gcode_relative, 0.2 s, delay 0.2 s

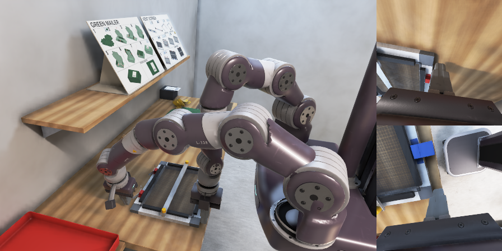R 289 6 38, 0 0 -100, -100 0 0, 0. L 570 8 41, -1 -34 -94, 100 1 -1, 0. Base. Camera 208 625 681, 21 -87 -44, -97 -26 4

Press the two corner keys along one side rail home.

T1 G91 G1 X1.2 Y-0.9 Z-7.8 A0.4 B-0.2 C0.0 S0.2
T2 G91 G1 X0.1 Y-0.8 Z-8.3
